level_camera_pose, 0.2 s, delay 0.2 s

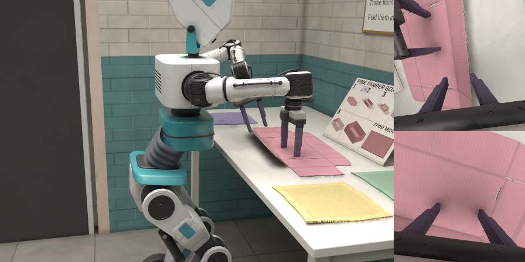R 380 521 1600, 1 100 0, 26 0 -96, 100. L 263 462 1726, 33 94 6, -93 33 -15, 59. Base. Camera 536, 0 27 96, 100 -1 0
R595630650501600500526500404100 L566615681533594506407533485059 B500500500

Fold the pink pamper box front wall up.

R595632650500600500527500404100 L571611682539592505409540488059
